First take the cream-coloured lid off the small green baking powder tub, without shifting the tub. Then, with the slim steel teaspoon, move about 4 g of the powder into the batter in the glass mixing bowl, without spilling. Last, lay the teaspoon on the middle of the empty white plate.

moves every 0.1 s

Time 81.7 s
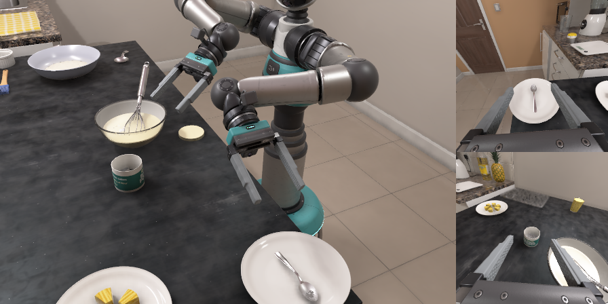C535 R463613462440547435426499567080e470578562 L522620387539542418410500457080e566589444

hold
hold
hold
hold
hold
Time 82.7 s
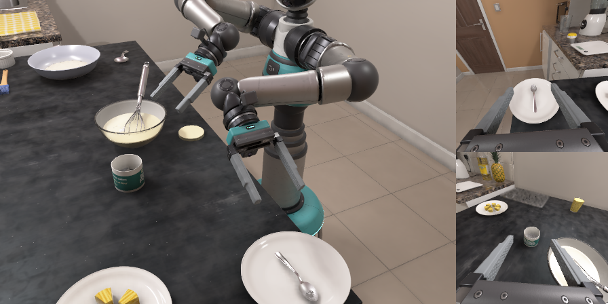C535 R463613462440546435426499567080e470578562 L522620387539542418410500457080e566589444

hold
hold
hold
hold
hold
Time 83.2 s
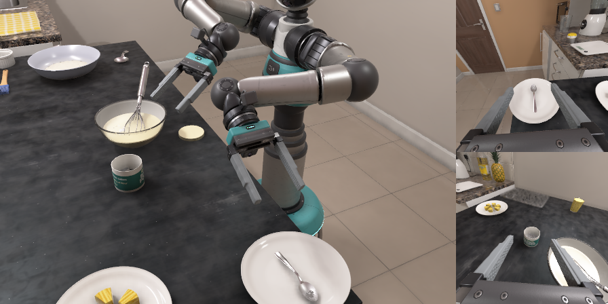C535 R463613462440547435426499567080e470578562 L522620387539542418410500457080e566589444

hold
hold
hold
hold
hold
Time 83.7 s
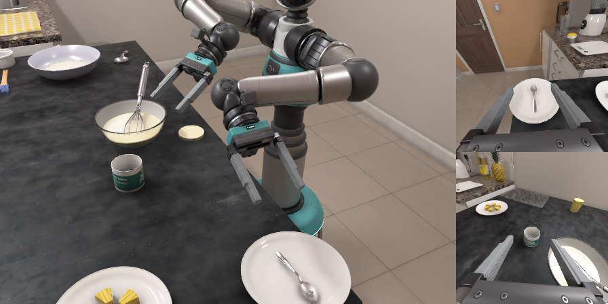C535 R463613462440546435426499567080e470578562 L523620387539542418410500457080e566589444

done
